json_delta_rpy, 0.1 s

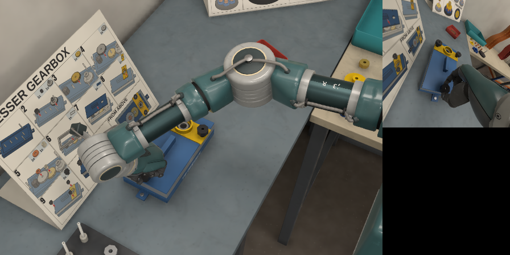R 568 8 70, 2 0 -100, -25 -97 -1, 9, tips 11 32 123, 16 66 125, 6 45 62, -11 43 56, -22 42 51. Base. Camera 171 486 1043, 30 -53 -79, -87 -50 0

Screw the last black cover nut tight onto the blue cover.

{"arm": {"position": {"x": -1.0, "y": -0.6, "z": 0.9}, "rotation": {"roll": -0.2, "pitch": 0.5, "yaw": 0.0}, "grip": 0.00, "thumb": {"thumb_x": -9.9, "thumb_y": -24.0, "thumb_z": 8.0}, "index": {"index_x": -4.0, "index_y": 24.0, "index_z": 9.0}}}
